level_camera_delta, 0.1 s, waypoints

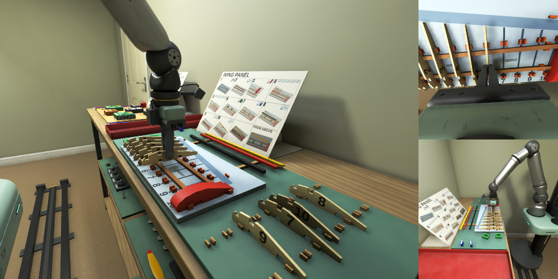R -102 189 489, 0 100 0, 56 0 -83, 3. Camera 250, 0 30 95, 100 -1 0

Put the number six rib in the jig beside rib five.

R500508500500500500497
